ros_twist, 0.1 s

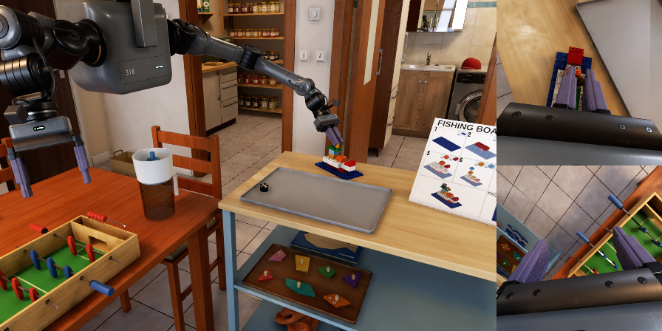R 343 -529 309, 28 -13 -95, -62 -78 -8, 94. L 612 490 124, 63 -41 -66, -54 -84 1, 15. Base. Camera 965 -887 591, -45 81 -38, 88 48 -2

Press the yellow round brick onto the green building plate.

right_twist: {linear: {x: 0.000, y: 0.000, z: 0.000}, angular: {x: 0.00, y: 0.00, z: 0.00}}
right_gripper: {position: 0.094}
left_twist: {linear: {x: 0.005, y: -0.001, z: -0.016}, angular: {x: 0.00, y: 0.00, z: 0.00}}
left_gripper: {position: 0.000}
cmd_vel: {linear: {x: 0.000, y: 0.000}, angular: {z: 0.00}}
